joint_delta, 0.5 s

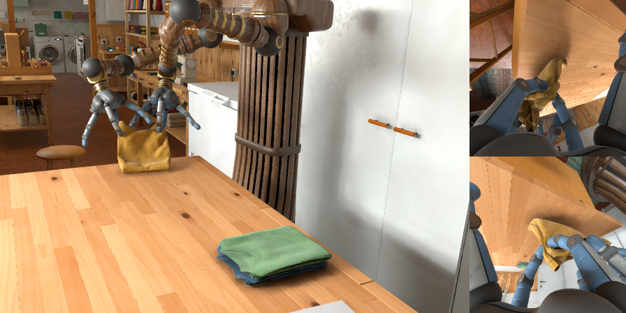R joints 23 70 -81 86 94 -77 -96, 675 103 989, -20 48 -85, -86 33 39, 195, tips 0 -142 158, 12 0 176, 0 120 173, -12 0 176. L joints 17 106 -119 131 75 -88 80, 514 116 990, 32 42 -85, -82 57 -2, 195, tips 0 151 152, 12 0 177, 0 -121 173, -11 0 177. Torso joints 373. Base. Camera 1270 1852 1440, -52 -81 -28, -84 53 3

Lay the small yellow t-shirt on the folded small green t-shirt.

R389589488419521435570500t500500500i487500492r512500493 L689514591577469568423500t500500500i486500492m500500500r512500493 B500500500
